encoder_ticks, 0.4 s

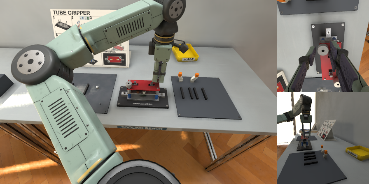R joints -47 107 70 107 68 103 30, 653 -78 975, 0 0 -100, -99 10 0, 33. Torso joints 591. Base. Camera 235 1 1320, 68 1 -73, 1 -100 0
1515,3263,2843,3271,2816,3224,2386,33,591,0,0,2048

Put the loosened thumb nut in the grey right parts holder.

1515,3262,2840,3273,2816,3223,3023,33,591,0,0,2048
